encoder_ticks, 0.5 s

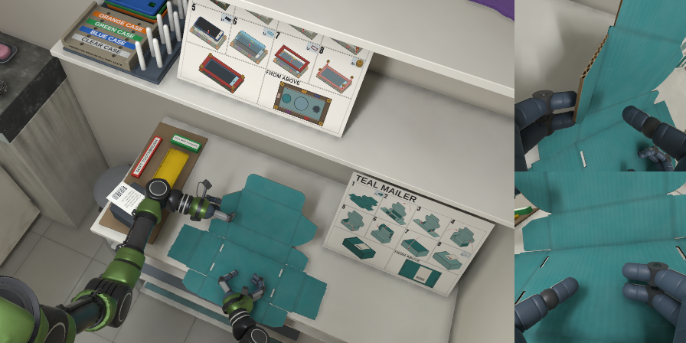R joints -25 -12 77 114 -28 -14, 506 -5 21, 92 17 -35, 14 -98 -10, 43, tips 0 -31 129, 12 30 130, -12 29 130. L joints 10 17 68 80 -91 45, 640 111 121, 49 -61 -62, -38 -79 48, 44, tips 0 31 130, 12 -30 131, -12 -30 131. Torso joints 721. Base. Camera 100 -142 1407, 48 15 -87, 39 -92 5
1760,1911,2926,3344,1730,1886,43,0,-31,129,12,30,130,-12,29,130,2159,2242,2817,2957,1011,2564,44,0,31,130,12,-30,131,-12,-30,131,721,0,0,2048

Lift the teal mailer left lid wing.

1768,1918,2902,3371,1708,1867,44,0,-31,129,12,30,130,-12,32,134,2147,2001,3176,2719,900,2375,44,0,31,130,12,-30,131,-12,-29,131,721,0,0,2048
